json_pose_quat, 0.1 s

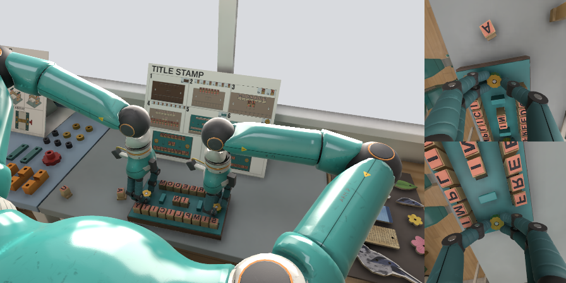R 392 -94 849, 0 -1 -100, 98 -22 0, 14, tips 0 -15 144, 12 16 146, -12 15 146. L 391 100 850, 1 1 -100, 98 -20 0, 16, tips 0 17 145, 12 -17 146, -12 -15 146. Base. Camera -77 -196 1451, 76 19 -63, 25 -97 1
{"right": {"position": [0.392, -0.094, 0.849], "rotation": [0.001, 0.781, 0.625, -0.004], "gripper": 0.014, "thumb": [0.000, -0.015, 0.144], "index": [0.012, 0.016, 0.146], "middle": [-0.012, 0.015, 0.146]}, "left": {"position": [0.391, 0.100, 0.850], "rotation": [0.000, -0.775, -0.632, -0.004], "gripper": 0.016, "thumb": [0.000, 0.017, 0.145], "index": [0.012, -0.017, 0.146], "middle": [-0.012, -0.015, 0.146]}, "base": [0.000, 0.000, 0.000]}

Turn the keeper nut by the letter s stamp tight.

{"right": {"position": [0.393, -0.095, 0.849], "rotation": [0.005, 0.907, 0.421, -0.004], "gripper": 0.000, "thumb": [0.000, 0.000, 0.137], "index": [0.012, 0.004, 0.141], "middle": [-0.012, 0.003, 0.141]}, "left": {"position": [0.389, 0.098, 0.849], "rotation": [-0.001, -0.903, -0.430, -0.004], "gripper": 0.001, "thumb": [0.000, 0.009, 0.142], "index": [0.012, -0.010, 0.143], "middle": [-0.012, -0.011, 0.145]}}
